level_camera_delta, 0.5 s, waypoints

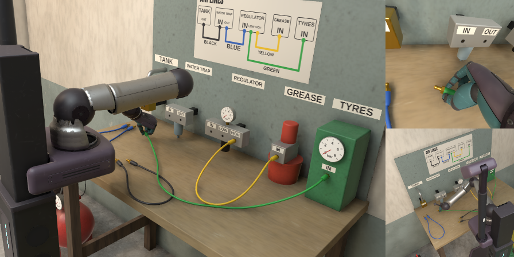R -171 646 1584, -11 91 41, 97 0 26, 3, tips 15 34 124, 16 59 125, 7 44 64, -10 41 58, -21 41 52. Base. Camera 684, 2 36 93, 100 -6 0

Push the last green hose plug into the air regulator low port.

R533404466497530499497t503515496i502486495m500501499r499503498l500501499 B500500500
